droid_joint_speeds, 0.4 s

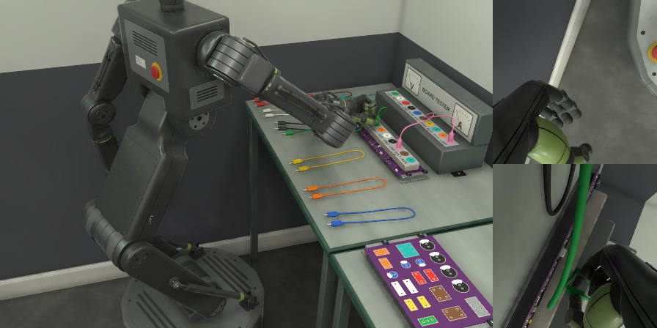R joints 47 32 -77 85 -23 -68 20, 615 -252 854, 52 -79 -33, 83 55 -2, 0, tips 16 36 107, 18 57 110, 7 45 62, -10 43 56, -22 41 51. L joints -33 11 -1 44 9 -29 37, -161 304 439, -69 -32 -65, -40 -58 71, 36, tips 15 -21 124, 21 -72 126, 4 -73 125, -12 -73 122, -27 -75 109. Torso joints 447. Base. Camera -649 -1121 1668, 52 65 -55, 77 -63 -1

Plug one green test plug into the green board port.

[0.00, 0.00, 0.00, 0.00, 0.00, 0.00, 0.00, 0.92, -0.009, -0.082, 0.046, -0.019, 0.088, 0.051, 0.000, 0.001, 0.021, 0.000, -0.008, 0.019, 0.001, -0.005, 0.018, 0.00, 0.00, 0.00, 0.00, 0.00, 0.00, 0.00, 0.62, 0.000, 0.000, 0.000, 0.000, 0.000, 0.000, 0.000, 0.000, 0.000, 0.000, 0.000, 0.000, 0.000, 0.000, 0.000, 0.000, 0.000, 0.000, 0.000]
